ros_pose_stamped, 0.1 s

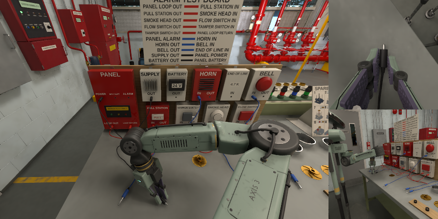R 484 97 34, -14 -36 -92, -93 37 0, 13. Base. Camera 244 22 567, 82 20 -53, 24 -97 0
pose: {position: {x: 0.4837, y: 0.0973, z: 0.0340}, orientation: {x: 0.551, y: -0.810, z: 0.113, w: 0.165}}
gripper: {position: 0.0128}
base: {forward: 0.0000, left: 0.0000, turn_left: 0.000}

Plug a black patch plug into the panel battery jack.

pose: {position: {x: 0.4854, y: 0.0978, z: 0.0802}, orientation: {x: 0.515, y: -0.834, z: 0.106, w: 0.170}}
gripper: {position: 0.0000}
base: {forward: 0.0002, left: 0.0000, turn_left: 0.000}
